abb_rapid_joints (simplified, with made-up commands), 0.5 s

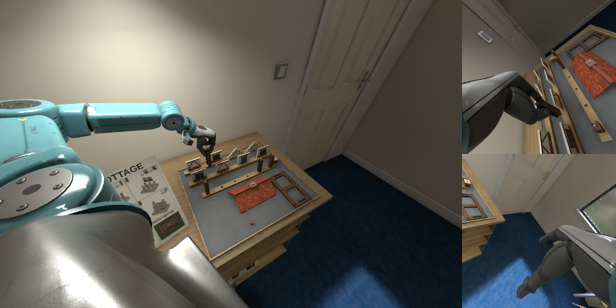R joints 76 52 -57 134 -122 100 -111, 429 -200 308, 0 0 -100, 100 0 0, 96, tips 15 -12 123, 21 106 124, 4 106 125. L joints 92 98 -101 115 72 -43 20, 406 464 193, 0 1 -100, -100 8 0, 4, tips 15 -31 124, 17 -56 126, 6 -45 62. Torso joints 373. Base. Head 43 41. Camera 108 57 617, 55 51 -66, 68 -73 0
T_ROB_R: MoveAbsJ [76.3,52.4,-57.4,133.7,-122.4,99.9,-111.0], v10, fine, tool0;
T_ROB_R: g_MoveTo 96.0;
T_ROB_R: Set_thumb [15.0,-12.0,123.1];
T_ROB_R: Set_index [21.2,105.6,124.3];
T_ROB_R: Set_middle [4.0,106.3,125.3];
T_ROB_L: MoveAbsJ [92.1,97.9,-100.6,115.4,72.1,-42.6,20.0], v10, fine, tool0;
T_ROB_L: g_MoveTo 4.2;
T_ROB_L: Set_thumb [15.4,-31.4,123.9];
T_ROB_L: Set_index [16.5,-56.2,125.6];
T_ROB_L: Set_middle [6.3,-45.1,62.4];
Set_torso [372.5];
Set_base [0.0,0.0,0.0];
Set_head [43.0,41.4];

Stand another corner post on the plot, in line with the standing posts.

T_ROB_R: MoveAbsJ [76.1,52.3,-57.3,133.8,-122.6,100.0,-111.1], v10, fine, tool0;
T_ROB_L: MoveAbsJ [94.9,117.1,-101.7,118.5,71.2,-45.0,21.7], v300, fine, tool0;
T_ROB_L: g_MoveTo 0.0;
T_ROB_L: Set_thumb [17.1,-44.5,120.0];
T_ROB_L: Set_index [18.3,-44.0,121.3];
T_ROB_L: Set_middle [6.3,-45.0,62.2];
Set_torso [373.6];
Set_head [42.9,41.4];
